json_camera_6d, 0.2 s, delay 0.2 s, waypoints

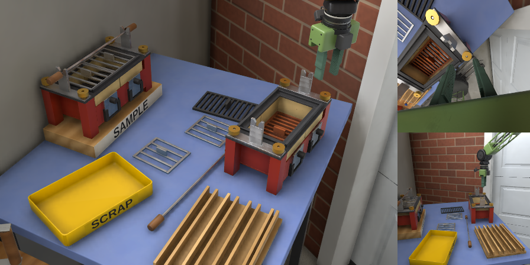R 318 -142 1199, -1 80 60, 87 -29 40, 38. Base. Camera 797, 1 -80 -60
{"arm": {"position": [0.318, -0.142, 1.199], "rotation": [-0.495, -0.527, 0.691, 0.869, -0.290, 0.401], "gripper": 0.038}, "base": [0.000, 0.000, 0.000]}

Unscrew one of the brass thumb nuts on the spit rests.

{"arm": {"position": [0.326, -0.125, 1.214], "rotation": [-0.281, -0.581, 0.764, 0.960, -0.159, 0.232], "gripper": 0.038}, "base": [0.000, 0.000, 0.000]}
